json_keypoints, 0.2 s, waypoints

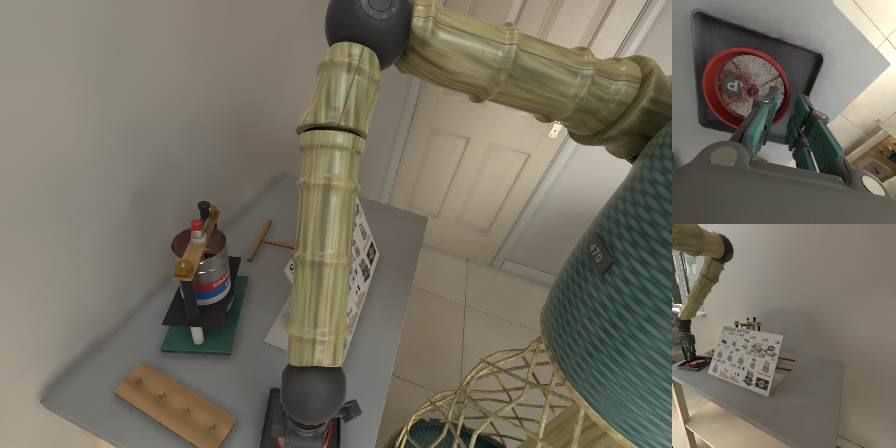R 515 200 57, 0 0 -100, -22 98 0, 22. Base. Camera 488 408 720, 12 -78 -61, -96 -26 14
{"arm": {"points": [514.6, 199.4, 177.2, 519.4, 179.3, 57.2, 510.3, 219.9, 57.2]}, "base": [0.0, 0.0, 0.000]}

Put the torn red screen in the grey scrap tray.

{"arm": {"points": [513.8, 200.2, 222.7, 518.6, 180.0, 102.8, 509.5, 220.6, 102.7]}, "base": [0.0, 0.1, 0.000]}
